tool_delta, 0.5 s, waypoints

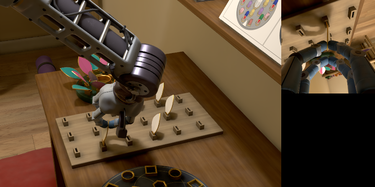R -75 582 847, -31 78 55, -95 -26 -18, 0, tips 18 -8 146, 18 6 146, -18 6 146, -18 -6 146. Base. Camera 678, 0 52 85, 100 0 0

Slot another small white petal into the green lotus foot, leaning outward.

R464504494513515440500t500507498i500490496m500491496r500509496 B500500500
